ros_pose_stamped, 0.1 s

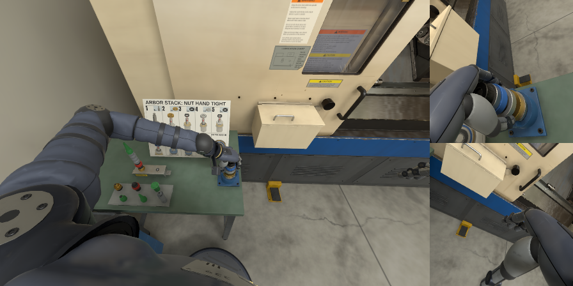R 423 -359 344, 0 0 -100, 98 17 0, 96, tips 15 -12 123, 21 106 124, 4 106 125, -13 107 122, -28 104 102. L 477 102 95, 1 -1 -100, -61 79 -2, 42, tips 15 -19 124, 22 -75 125, 4 -76 126, -13 -69 121, -28 -71 109. Base. Head 22 50. Camera 122 29 699, 60 24 -77, 37 -93 0
right_pose: {position: {x: 0.4232, y: -0.3588, z: 0.3445}, orientation: {x: 0.643, y: 0.766, z: 0.000, w: 0.002}}
right_gripper: {position: 0.0960}
right_thumb: {thumb_x: 0.0150, thumb_y: -0.0121, thumb_z: 0.1231}
right_index: {index_x: 0.0211, index_y: 0.1057, index_z: 0.1242}
right_middle: {middle_x: 0.0040, middle_y: 0.1063, middle_z: 0.1253}
right_ring: {ring_x: -0.0125, ring_y: 0.1067, ring_z: 0.1216}
right_little: {little_x: -0.0281, little_y: 0.1044, little_z: 0.1022}
left_pose: {position: {x: 0.4774, y: 0.1018, z: 0.0947}, orientation: {x: -0.325, y: 0.946, z: -0.007, w: 0.003}}
left_gripper: {position: 0.0422}
left_thumb: {thumb_x: 0.0153, thumb_y: -0.0186, thumb_z: 0.1241}
left_index: {index_x: 0.0215, index_y: -0.0752, index_z: 0.1252}
left_middle: {middle_x: 0.0036, middle_y: -0.0764, middle_z: 0.1256}
left_ring: {ring_x: -0.0125, ring_y: -0.0690, ring_z: 0.1215}
left_little: {little_x: -0.0277, little_y: -0.0710, little_z: 0.1094}
base: {forward: 0.0000, left: 0.0000, turn_left: 0.000}
head: {pan: 0.383, tilt: 0.872}

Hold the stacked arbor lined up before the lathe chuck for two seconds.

right_pose: {position: {x: 0.4229, y: -0.3589, z: 0.3446}, orientation: {x: 0.643, y: 0.766, z: 0.000, w: 0.002}}
right_thumb: {thumb_x: 0.0149, thumb_y: -0.0120, thumb_z: 0.1231}
right_ring: {ring_x: -0.0126, ring_y: 0.1067, ring_z: 0.1216}
right_little: {little_x: -0.0282, little_y: 0.1043, little_z: 0.1022}
left_pose: {position: {x: 0.4789, y: 0.1012, z: 0.1040}, orientation: {x: -0.325, y: 0.946, z: -0.006, w: 0.002}}
left_gripper: {position: 0.0276}
left_thumb: {thumb_x: 0.0182, thumb_y: -0.0546, thumb_z: 0.1117}
left_index: {index_x: 0.0203, index_y: -0.0528, index_z: 0.1196}
left_middle: {middle_x: 0.0045, middle_y: -0.0609, middle_z: 0.1212}
left_ring: {ring_x: -0.0126, ring_y: -0.0689, ring_z: 0.1215}
left_little: {little_x: -0.0276, little_y: -0.0708, little_z: 0.1094}
